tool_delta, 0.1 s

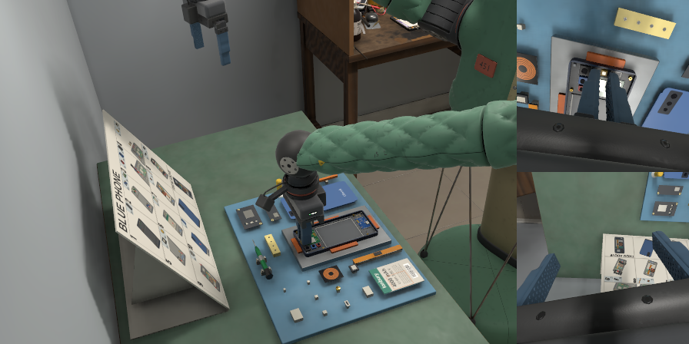R -153 486 1114, 0 100 0, 55 0 -84, 110. L 17 784 818, 0 100 -1, -30 0 95, 9. Camera 829, -6 60 80, 99 10 0

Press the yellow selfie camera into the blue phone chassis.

R500500500500500500500 L501500498500500500491
